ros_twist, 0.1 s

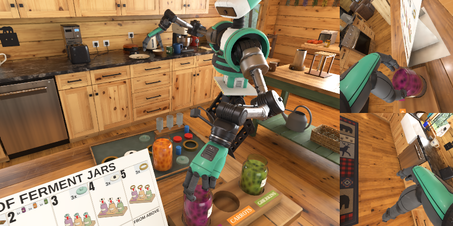R 433 -214 1273, -1 -1 -100, 100 -7 -1, 96, tips 15 -12 123, 21 106 124, 4 106 125, -13 107 122, -28 104 102. L 275 770 1089, 0 -1 -100, -67 -74 1, 58, tips 15 -10 125, 24 -83 125, 7 -83 125, -10 -43 56, -22 -41 51. Base. Camera 371 1212 1547, -3 -89 -46, -100 3 1

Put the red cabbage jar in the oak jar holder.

right_twist: {linear: {x: 0.000, y: 0.000, z: 0.000}, angular: {x: 0.00, y: 0.00, z: 0.00}}
right_gripper: {position: 0.096}
right_thumb: {thumb_x: 0.000, thumb_y: 0.000, thumb_z: 0.000}
right_index: {index_x: 0.000, index_y: 0.000, index_z: 0.000}
right_middle: {middle_x: 0.000, middle_y: 0.000, middle_z: 0.000}
right_ring: {ring_x: 0.000, ring_y: 0.000, ring_z: 0.000}
right_little: {little_x: 0.000, little_y: 0.000, little_z: 0.000}
left_twist: {linear: {x: -0.001, y: 0.000, z: -0.041}, angular: {x: 0.00, y: 0.00, z: 0.00}}
left_gripper: {position: 0.043}
left_thumb: {thumb_x: 0.000, thumb_y: 0.000, thumb_z: 0.000}
left_index: {index_x: 0.000, index_y: 0.000, index_z: 0.000}
left_middle: {middle_x: 0.000, middle_y: 0.000, middle_z: 0.000}
left_ring: {ring_x: 0.000, ring_y: 0.000, ring_z: 0.000}
left_little: {little_x: 0.000, little_y: 0.000, little_z: 0.000}
cmd_vel: {linear: {x: 0.000, y: 0.000}, angular: {z: 0.00}}
